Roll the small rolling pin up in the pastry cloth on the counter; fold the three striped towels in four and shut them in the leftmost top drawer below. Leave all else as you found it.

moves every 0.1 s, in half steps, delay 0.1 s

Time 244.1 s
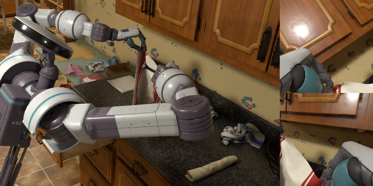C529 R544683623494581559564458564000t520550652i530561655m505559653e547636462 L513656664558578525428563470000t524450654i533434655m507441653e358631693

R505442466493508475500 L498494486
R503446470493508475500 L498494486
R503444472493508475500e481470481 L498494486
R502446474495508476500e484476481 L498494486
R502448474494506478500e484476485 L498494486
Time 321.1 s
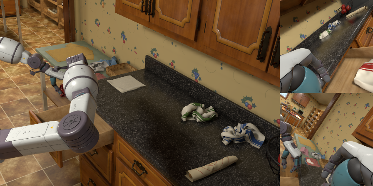C529 R432692642500591541497459591011t521542653i530574654m506573654e455671485 L396749705526597499404526506031t522467653i530416655m506417655e251667703

R479594504484484501500t500499500i500501500m500501500e515528526
R476594505484484501500t500496500i500504500m500504500e516530529
R476598505486484499500t500499500i500501500m500501500
R475598506486484499500t500496500i500505500m500505500
R475598506484484501500t500493500i500507500m500507500
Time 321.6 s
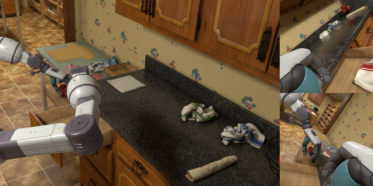C529 R425719643495596528484472595021t521537653i530579655m506579654e459678492 L396750705526597499404526506031t522467653i530416655m506417655e251667703

R471598506484486501500t500490500i500510500m500510500e513528542
R469596504486486499500t500489500i500511500m500511500e513532542
R466594505487486498500t500490500i500509500m500509500e512528541
R466592502486488499500t500494500e509526544
R466590502486488499500
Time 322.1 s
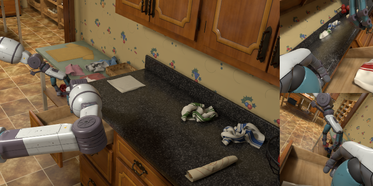C529 R418742643492598516472483594044t521526653i530590655m506591654e463685503 L396750705526597499404526506031t522467653i530416655m506417655e251667703

R469588502487488498500
R470586503488488499500
R474582501488490499500e505530544
R477578500490492500500
R481574498493494500500
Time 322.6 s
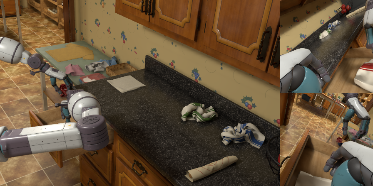C529 R410767643492600502461495592052t521522653i530594655m506594654e464691514 L396750705526597499404526506031t522467653i530416655m506417655e251667703

R486570499
R488566499
R490562497e502530514
R491554498e503532510
R497534498
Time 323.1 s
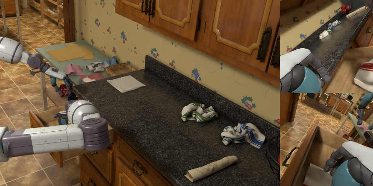C529 R406784643492600498459498591052t521522653i530594655m506594654e465698520 L396750705526597499404526506031t522467653i530416655m506417655e251667703

hold
hold
hold
R494508498
R488520496
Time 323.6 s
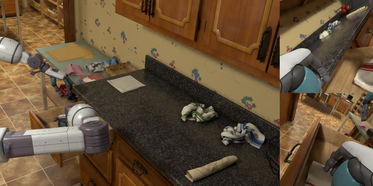C529 R405789642493600499459498591052t521522653i530594655m506594654e465701521 L396749705526597499404526506031t522467653i530416655m506417655e251667703

R485528494
R488530493
R490534493
R492534494
R495530496
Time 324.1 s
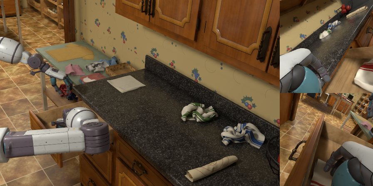C529 R402795641493600498459498591052t521522653i530594655m506594654e465703522 L396750705526597499404526506031t522467653i530416655m506417655e251667703

R497526498
R498518499
hold
hold
hold
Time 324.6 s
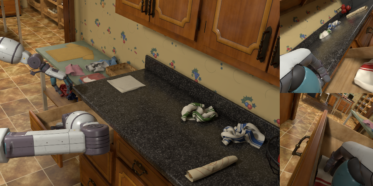C529 R401801640492600499459498591052t521522653i530594655m506594654e465706523 L396750705526597499404526506031t522467653i530416655m506417655e251667703

R500504500
R500512500
R500520500
R500522500
R500520500
R498518499
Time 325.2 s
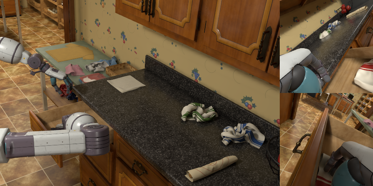C529 R401804640492600499459498591052t521522653i530594655m506594654e465707524 L396750705526597499404526506031t522467653i530416655m506417655e251667703

R501514498
R501512498
R501510498
Rm500501501
R501508498m500502501
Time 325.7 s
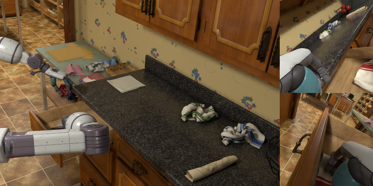C529 R401804640493600498459499591052t521521653i530594655m506593654e465707525 L396750705526597499404526506031t522467653i530416655m506417655e251667703

Rt500501500
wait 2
Rt500504500i500497500m500497501
Rt500505500i500495500m500496500
Ri500495500m500495500
Rt500505500i500495500m500495500
Ri500495500m500495500
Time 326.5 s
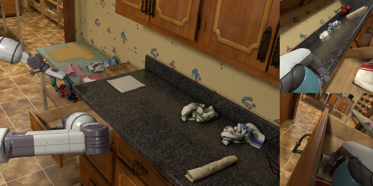C529 R401804640493600499459498591046t522524653i530590655m506591654e465707524 L396749705526597499404526506031t522467653i530416655m506417655e251667703

Rt500505500i500495500m500495500
Rt500505500i500495500m500495500
Rt500505500i500495500m500496500
Rt500506500i500495500m500496500
Rt500506500i500495500m500496500
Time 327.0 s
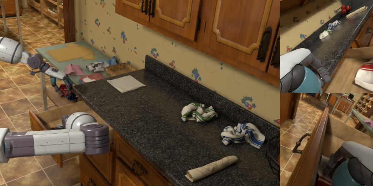C529 R401804640493600498459499591035t522527654i530581655m506583654e465707524 L396749705526597499404526506031t522467653i530416655m506417655e251667703

Rt500506499i500495500m500496500
Rt500507499i500495500m500496500
Rt500506500i500495500m500496501
Ri500495500m500496501
Rt499505500i500494500m500496500
